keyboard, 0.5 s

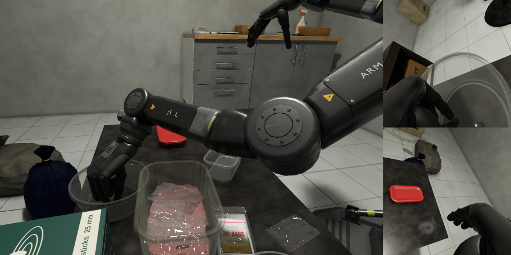R 240 27 739, 0 100 0, -84 0 54, 96, tips 15 -12 123, 21 106 124, 4 106 125, -13 107 122, -28 104 102. L -173 352 402, 11 98 -14, 79 0 61, 0, tips 15 -37 124, 16 -56 126, 6 -44 72, -10 -41 64, -22 -39 58. Camera 875, 1 39 92, 100 -2 0

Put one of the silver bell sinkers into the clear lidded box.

L> r47
